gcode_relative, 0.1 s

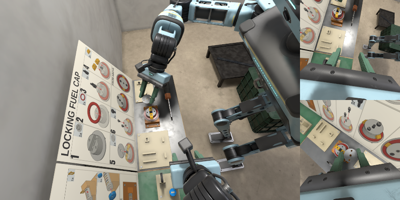R 571 -50 85, 38 42 -82, 75 -67 1, 40. L 475 201 126, -1 -58 -82, -100 1 1, 56. Base. Camera 558 311 649, 0 -53 -85, -99 11 -7

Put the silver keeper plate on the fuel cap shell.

T1 G91 G1 X-2.3 Y13.2 Z1.8 A0.3 B0.0 C-7.0 S24.5
